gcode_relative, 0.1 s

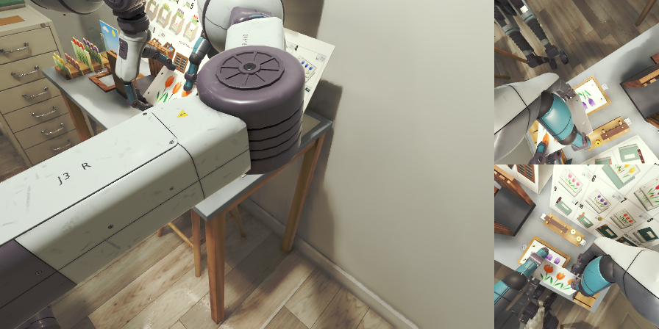R 710 167 179, -73 -9 -67, 67 10 -74, 0, tips 21 48 153, 34 66 154, 10 67 154. L 660 260 158, 62 9 -78, 77 11 63, 101, tips 22 -1 154, 30 -123 156, 5 -122 154. Base. Camera 369 -446 578, 48 54 -69, 78 -62 6

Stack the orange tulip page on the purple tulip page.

T1 G91 G1 X0.0 Y0.0 Z0.0 A0.0 B0.0 C0.0 S0.1
T1 M100 (thumb) -0.5 -5.2 1.1
T1 M100 (index) 0.5 3.7 0.6
T1 M100 (middle) 0.4 3.1 0.6
T2 G91 G1 X0.0 Y0.0 Z0.0 A0.0 B0.0 C0.0 S86.6
